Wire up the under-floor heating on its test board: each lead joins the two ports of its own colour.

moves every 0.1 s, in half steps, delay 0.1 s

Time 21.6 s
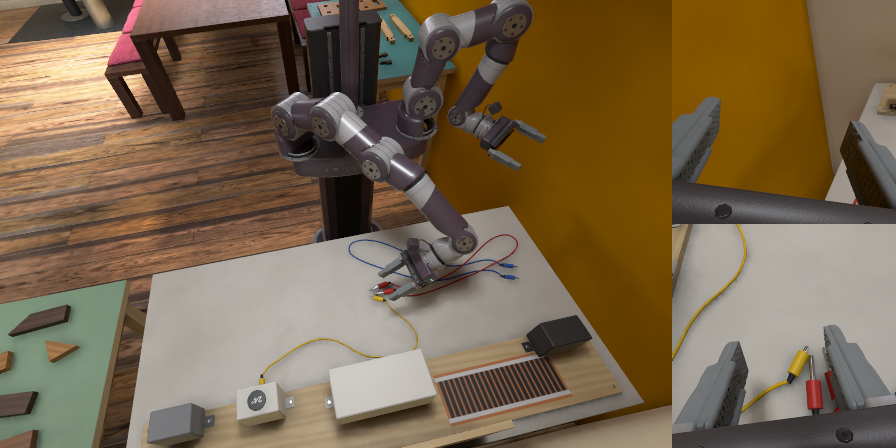C552 R525701352424560477471500596060e520636405 L630658430568508427431540440094e598586473

B500513500
hold
hold
hold
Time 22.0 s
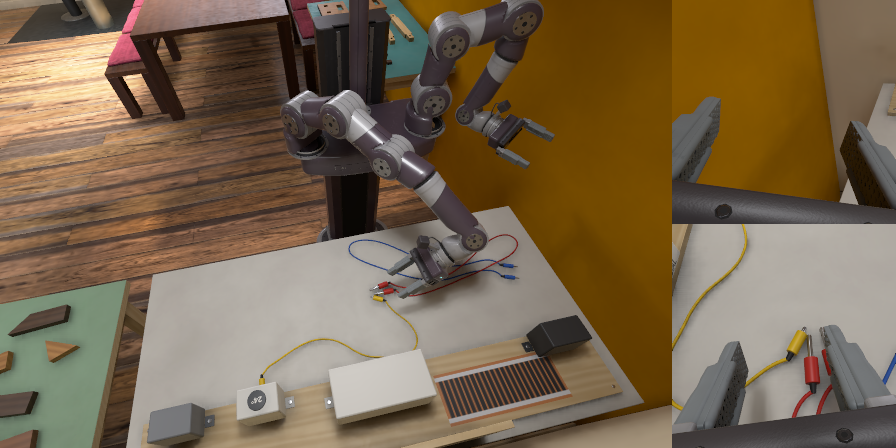C552 R529700353424560477471500596060e526636406 L634658431568508427431540440094e605586474

hold
hold
hold
hold
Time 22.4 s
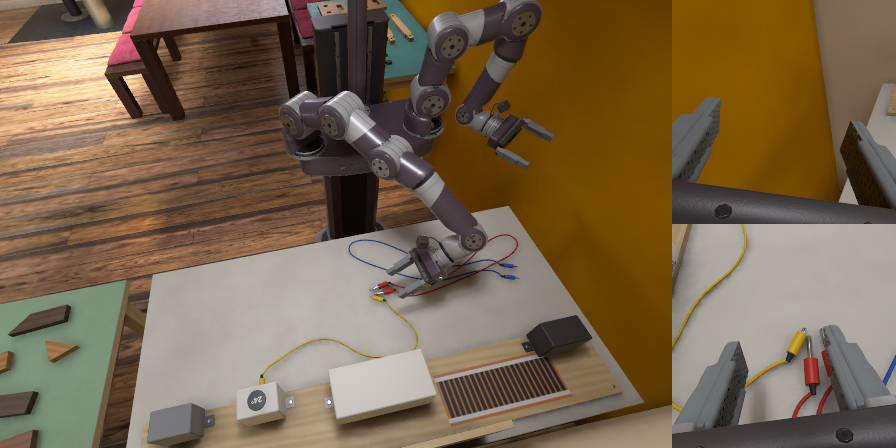C552 R529701353424560477471500596060e526636406 L634658431568508427431540440094e605586474

hold
R485506506502498499460
R470514510500498497460
R452522516500496497473
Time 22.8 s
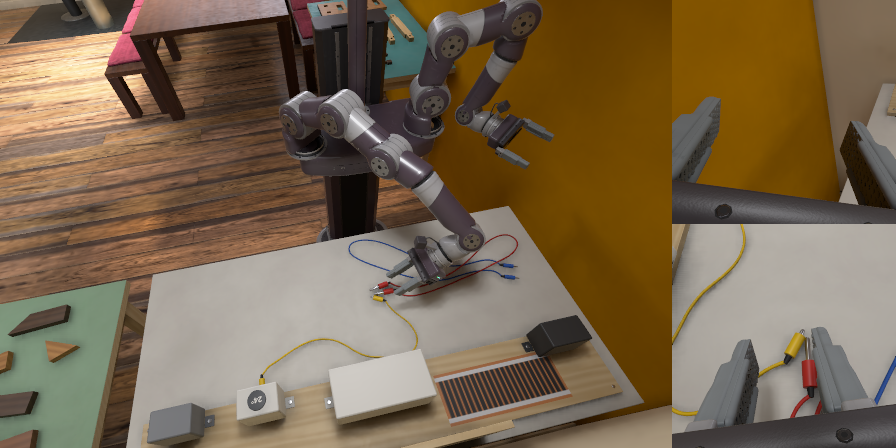C552 R526702354425561476470500595020e525634407 L634658431568508427431540440094e605586474

R440528520502494496500
R437534523502494493500
R441536522501494494500
R461536515500496497500
